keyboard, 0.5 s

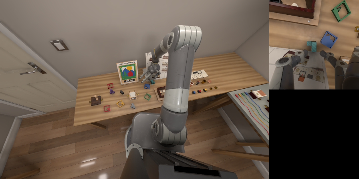R 185 775 568, 1 98 -18, -95 -5 -30, 39, tips 0 -32 176, 30 125 157, 0 29 178, -30 125 157. Base. Camera 842, 0 87 48, 100 0 0

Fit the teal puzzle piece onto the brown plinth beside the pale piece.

> d1 f23 s2 q1
